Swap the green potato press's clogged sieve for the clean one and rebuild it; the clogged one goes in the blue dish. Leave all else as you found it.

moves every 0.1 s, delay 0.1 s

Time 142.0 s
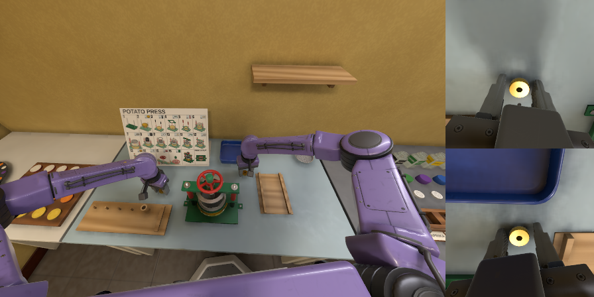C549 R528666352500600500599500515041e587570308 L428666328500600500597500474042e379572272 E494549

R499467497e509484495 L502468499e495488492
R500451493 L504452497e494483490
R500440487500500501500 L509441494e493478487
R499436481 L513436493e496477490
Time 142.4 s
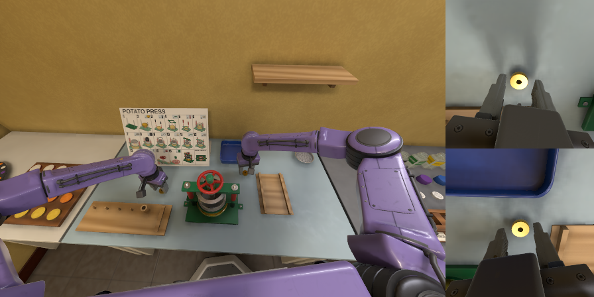C549 R528658351500600500599500515042e589566306 L429658328500600500597500474042e378569270 E494549

R499436477 L516435492
R498435475 L517434491
R499435474e512467482 L518434490
R497436472e511469481 L520436489
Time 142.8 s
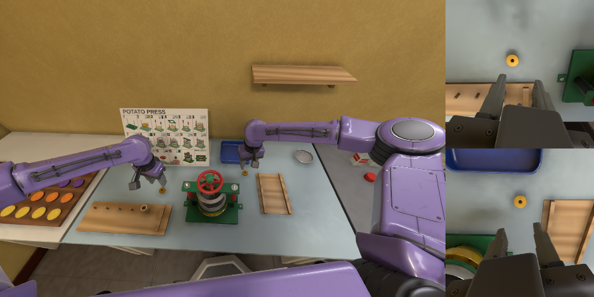C549 R527637345499600501599501515042e595555302 L433638326500600501597500474042e376561267 E494549

R493440467e508472482 L527440488
R486447461499500499496e503472485 L536447486499500500496
R477461454 L547461483
R470475448 L555475480e525475520
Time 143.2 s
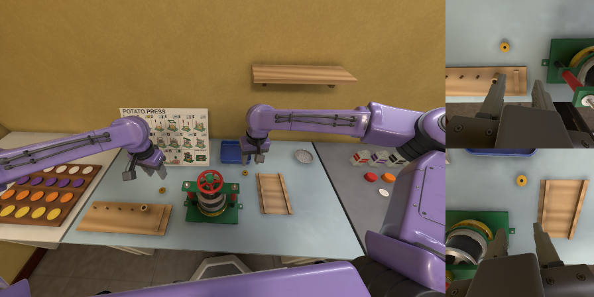C549 R525617335499600501599501515038e598545296 L441617322500600501597501474040e379552266 E494549

R464488445 L560488479e529479524
R463496447 L559496479e531483525
R469505457 L548506483e527490523
R478514469 L534515488
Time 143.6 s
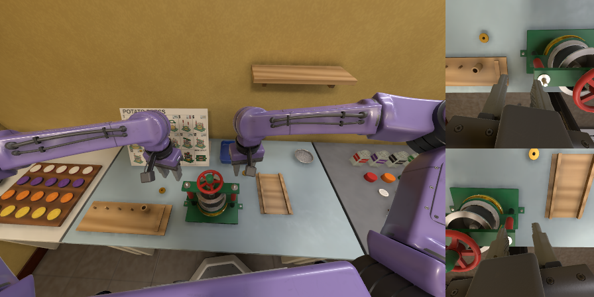C549 R515611318500600501599500515038e593538295 L459611315499600500597501474038e388544273 E494549

R488522482 L518523494
R494526492 L508526498
R498522498 L502522500
R499515500 L500515500
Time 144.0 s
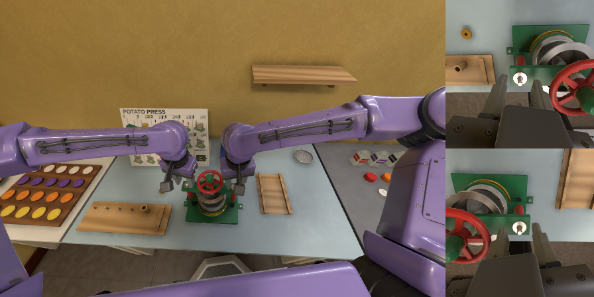C549 R509617310500600500599499515038e588537297 L467617312499600500597501474038e393544278 E494549

R500508500
hold
hold
hold
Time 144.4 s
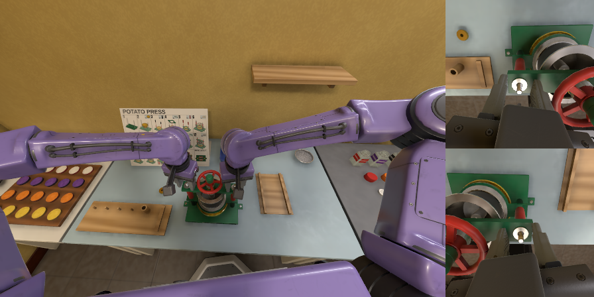C549 R509621310500600500599500515038e587538298 L467621312500600500597500474038e393545279 E494549

R500500500500500500462 L500500500500500500462
hold
hold
hold
